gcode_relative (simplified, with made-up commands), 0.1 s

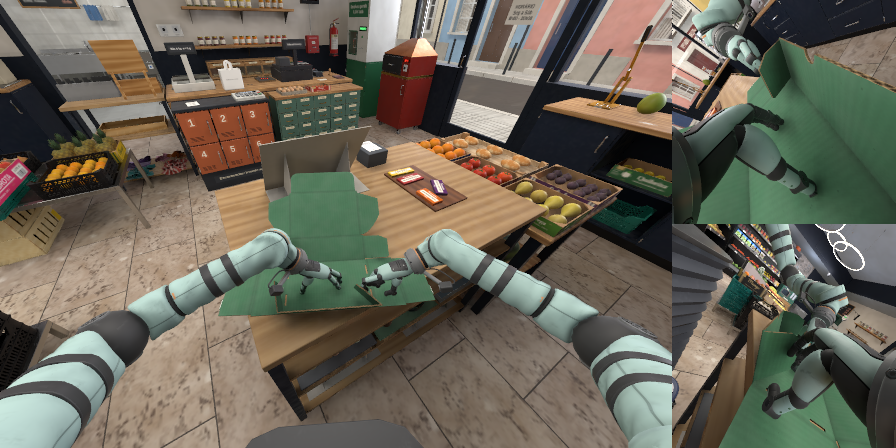R 422 -127 901, -16 37 -91, 1 93 38, 30, tips 13 10 91, 13 69 91, 5 37 62. L 462 13 873, 1 -2 -100, -12 99 -2, 81, tips 13 11 103, 18 -89 104, 4 -90 105. Base. Camera 122 -6 1418, 74 -5 -67, -6 -100 0

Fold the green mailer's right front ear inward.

T1 G91 G1 X-8.7 Y6.6 Z-4.3 A-2.7 B1.1 C1.5 S30.9
T2 G91 G1 X-0.2 Y0.3 Z0.1
